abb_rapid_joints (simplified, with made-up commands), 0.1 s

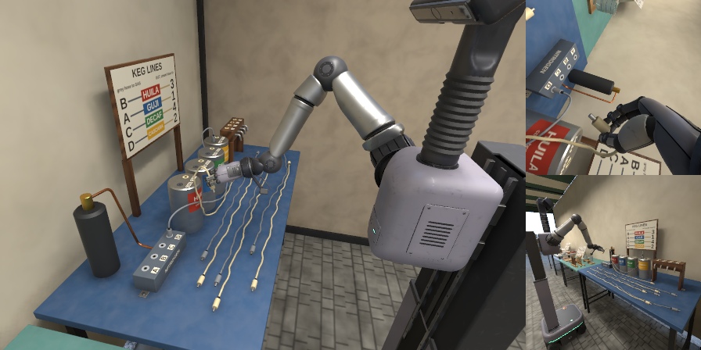R joints 138 30 1 119 -27 48 -75, 569 -221 265, 76 -39 -53, 55 82 19, 9, tips 12 27 105, 21 49 105, 5 47 106, -8 36 47. Torso joints 809. Base. Camera 289 523 726, 14 -87 -48, -98 -18 5
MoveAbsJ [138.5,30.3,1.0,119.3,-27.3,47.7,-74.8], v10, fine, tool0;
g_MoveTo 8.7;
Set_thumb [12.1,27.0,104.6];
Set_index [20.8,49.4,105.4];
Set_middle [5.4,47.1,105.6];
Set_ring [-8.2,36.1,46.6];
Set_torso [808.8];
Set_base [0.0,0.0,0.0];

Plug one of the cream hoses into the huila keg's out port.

MoveAbsJ [142.3,36.2,-4.2,109.8,-45.2,39.5,-70.9], v400, fine, tool0;
g_MoveTo 0.0;
Set_thumb [14.4,44.5,98.8];
Set_index [18.0,40.4,102.7];
Set_middle [4.4,39.4,102.2];
Set_ring [-8.2,36.2,46.5];
Set_base [0.0,-0.1,0.0];
